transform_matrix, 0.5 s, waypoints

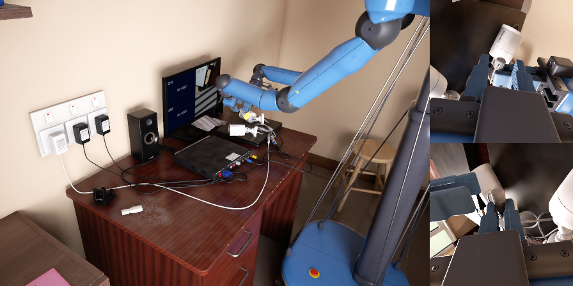R 610 -70 118, -7 70 -71, 7 -70 -71, 12. L 643 -37 140, 7 -70 -71, 7 -70 71, 35. Base. Camera -55 1230 708, 48 -74 -48, -83 -56 3
right matrix: 0.995 0.068 -0.071 0.610 0.098 -0.704 0.703 -0.070 -0.003 -0.706 -0.708 0.118; gripper: 0.012
left matrix: 0.995 0.066 0.073 0.643 0.098 -0.703 -0.704 -0.037 0.005 0.708 -0.706 0.140; gripper: 0.035
base: 0.000 0.000 0.000

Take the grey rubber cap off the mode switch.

right matrix: 0.995 0.068 -0.071 0.611 0.098 -0.707 0.700 -0.070 -0.003 -0.704 -0.710 0.118; gripper: 0.000
left matrix: 0.995 0.066 0.073 0.641 0.098 -0.703 -0.705 -0.044 0.004 0.708 -0.706 0.133; gripper: 0.027
